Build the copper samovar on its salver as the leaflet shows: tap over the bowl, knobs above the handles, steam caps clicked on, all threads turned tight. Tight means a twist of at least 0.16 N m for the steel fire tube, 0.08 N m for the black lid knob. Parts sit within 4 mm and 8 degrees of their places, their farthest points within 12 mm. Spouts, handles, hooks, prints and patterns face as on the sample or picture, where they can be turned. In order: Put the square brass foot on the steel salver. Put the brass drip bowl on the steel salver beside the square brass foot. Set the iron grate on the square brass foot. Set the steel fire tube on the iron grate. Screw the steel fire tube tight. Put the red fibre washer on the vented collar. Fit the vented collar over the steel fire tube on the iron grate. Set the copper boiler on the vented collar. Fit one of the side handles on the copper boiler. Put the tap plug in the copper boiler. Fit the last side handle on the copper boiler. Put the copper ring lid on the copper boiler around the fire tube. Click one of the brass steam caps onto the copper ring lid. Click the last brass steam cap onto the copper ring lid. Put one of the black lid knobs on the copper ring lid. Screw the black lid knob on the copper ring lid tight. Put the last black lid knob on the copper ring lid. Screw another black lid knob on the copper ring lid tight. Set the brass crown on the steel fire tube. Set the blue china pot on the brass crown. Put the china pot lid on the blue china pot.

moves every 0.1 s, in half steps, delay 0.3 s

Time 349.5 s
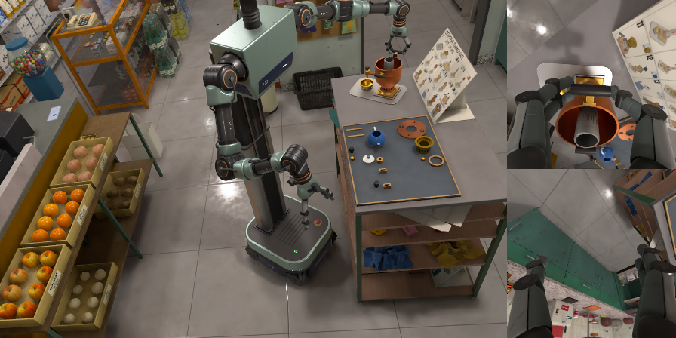C545 R506781467523596482562500579126t500425646i512574647m488574647e431761515 L635802728500600499581500442050t500534645i512466646m488467646e562721705

hold
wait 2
L497496501
hold
L497496501
hold
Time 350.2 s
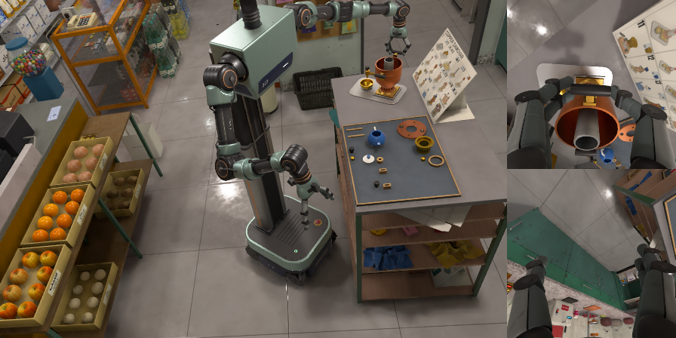C545 R506781467523596482562500579126t500425646i512574647m488574647e431761515 L635803728500600500581500442050t500534645i512466646m488467646e562722705

hold
L496506500
L494516499502500501500
L495518497
L497514498
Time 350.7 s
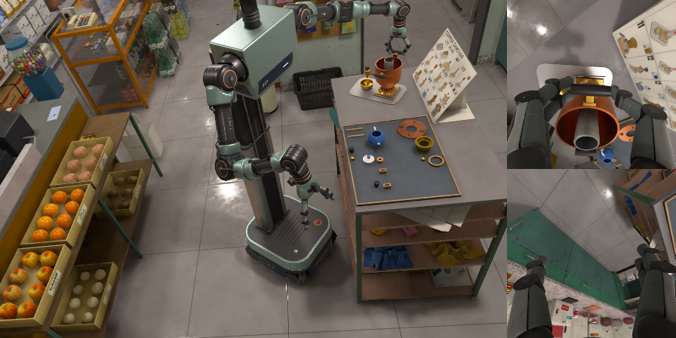C545 R506781467523596482562500578126t500425646i512574647m488574647e431761515 L636802728500600500581500442050t500534645i512466646m488467646e563722704

L496508500
hold
L496496500
hold
Lt500494499i500506499m500505499
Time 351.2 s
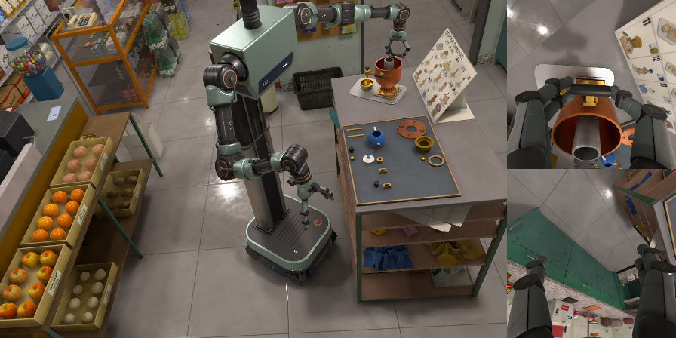C545 R506781467523596482562500579126t500425646i512574647m488574647e431761515 L635807728499600500581501442050t500534645i512466646m488467646e564725701

Lt500498500i500502500m500502500
L498494499t500501500i500499500m500499500
Lt500502500i500498500m500498500
Lt500503500i500496500m500496500
Lt500504500i500496500m500495500
Lt500506500i500495500m500494500
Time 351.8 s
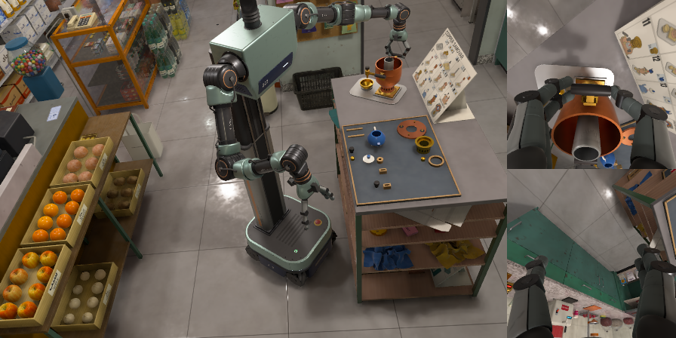C545 R506781467523596482562500579126t500425646i512574647m488574647e431761515 L635807728499600500581501442052t500535645i512465647m488467646e564725701

R497498501
Li500498500
L496494500
L496476500
L495456501
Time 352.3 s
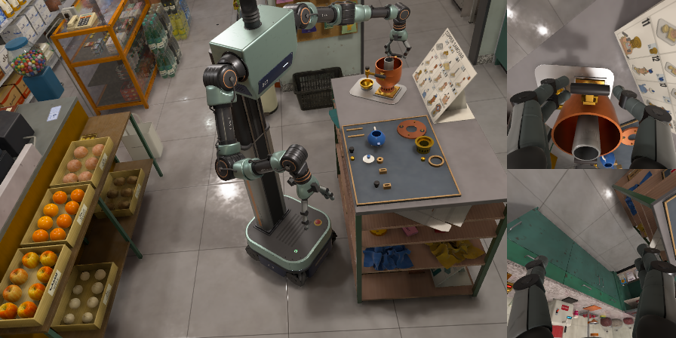C545 R506781467523596482562500578126t500425646i512574647m488574647e431761515 L635806728500600500581501442064t500541645i512460647m488461646e564725701

L495448501
L496452500
L497468498
hold
hold
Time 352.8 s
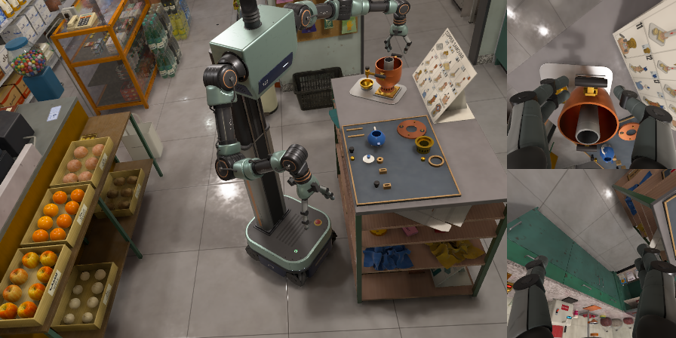C545 R506781467523596482562500579126t500425646i512574647m488574647e431761515 L635799728500600501581501442065t500542645i512459647m488460646e562720706

hold
hold
Lt500505502i500495501m500495502
Lt500516503i500485502m500484503
Lt500526502i500474501m500478502
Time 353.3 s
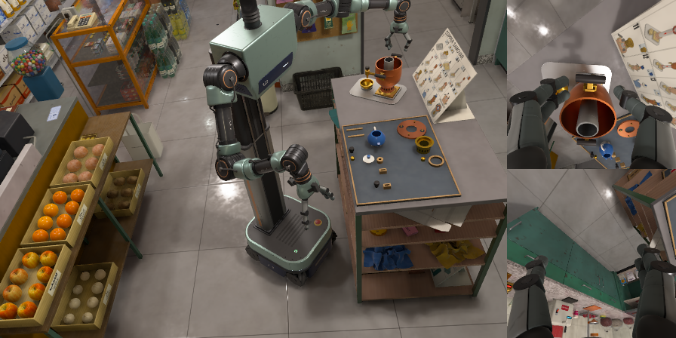C545 R506781467523596482562500578126t500425646i512574647m488574647e431761515 L635796728499600500581501442065t500542645i512459647m488460646e561717708

Lt500527499i500473499m500473499
Li500481498
Lt500509498i500490498m500488498
Lt500504499
Lt500501499m500498499
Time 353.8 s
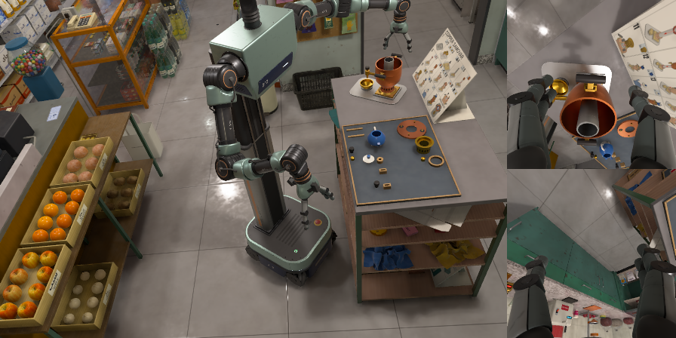C545 R506781467523596482562500579126t500425646i512574647m488574647e431761515 L635796728500600500581501442119t500570647i512433648m488434649e561717708

L496496495t500496500i500504500m500504500
L497492482t500488500i500512500m500512500
L501486463501502503500t500488500i500512500
L504480435500504504500t500490499i500511499m500510499
L503476410500504504500t500493499i500511499m500510499
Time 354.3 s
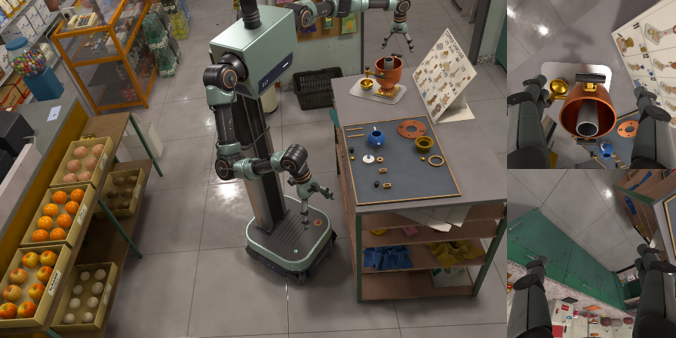C545 R506781467523596482562500579126t500425646i512574647m488574647e431761515 L635796728499600500581501442126t500572646i512429647m488429647e561717708

L499476394501504503500t500495500i500511500m500511500
L492478385501504503500t500495500i500512500m500512500
L486488384502504501500t500494500i500513496m500512499
L482498384500504500500t500492500i500512493m500511495
L479516389498504499500t500492500i500513486m500512489
